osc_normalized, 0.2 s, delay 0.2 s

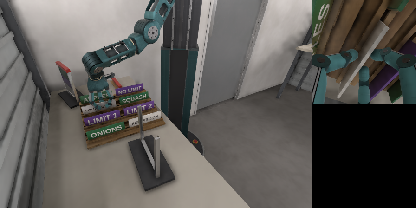R 351 -349 82, 0 0 -100, 83 55 0, 25, tips 0 -20 153, 18 11 152, -18 11 152. Base. Camera 957 15 519, -82 -13 -56, -15 99 -1

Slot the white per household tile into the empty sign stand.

[0.000, 0.000, 0.000, 0.000, 0.000, 0.000, 0.84, 0.000, 0.017, 0.000, -0.012, -0.013, 0.000, 0.012, -0.007, 0.000, 0.000, 0.000, 0.000]
